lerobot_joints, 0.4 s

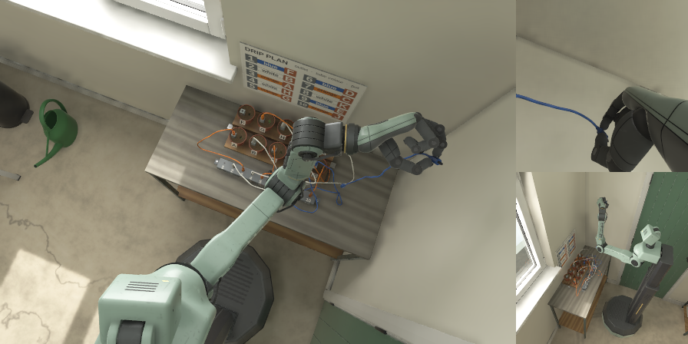R joints 20 70 110 -54 -78 -66, 535 -406 802, -30 -95 -7, 85 -30 44, 0, tips 23 42 129, 25 69 130, 8 54 76, -13 52 67. Torso joints 593. Base. Camera 212 -150 1519, 23 10 -97, 38 -93 0
{"j1.pos": 19.9, "j2.pos": 69.7, "j3.pos": 109.7, "j4.pos": -54.4, "j5.pos": -78.0, "j6.pos": -65.9, "grip.pos": 0, "thumb_x.pos": 22.7, "thumb_y.pos": 41.6, "thumb_z.pos": 129.1, "index_x.pos": 24.9, "index_y.pos": 68.6, "index_z.pos": 130.4, "middle_x.pos": 8.0, "middle_y.pos": 53.6, "middle_z.pos": 75.9, "ring_x.pos": -13.3, "ring_y.pos": 52.0, "ring_z.pos": 67.4, "t1.pos": 592.5, "forward.pos": 0.0, "left.pos": 0.0, "turn_left.pos": 0.0}

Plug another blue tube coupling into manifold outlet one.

{"j1.pos": 19.9, "j2.pos": 69.7, "j3.pos": 109.7, "j4.pos": -54.4, "j5.pos": -78.0, "j6.pos": -65.9, "grip.pos": 0, "thumb_x.pos": 23.8, "thumb_y.pos": 50.4, "thumb_z.pos": 125.7, "index_x.pos": 26.6, "index_y.pos": 59.5, "index_z.pos": 125.4, "middle_x.pos": 8.0, "middle_y.pos": 53.1, "middle_z.pos": 76.5, "ring_x.pos": -13.3, "ring_y.pos": 52.1, "ring_z.pos": 67.4, "t1.pos": 592.5, "forward.pos": 0.0, "left.pos": 0.0, "turn_left.pos": 0.0}
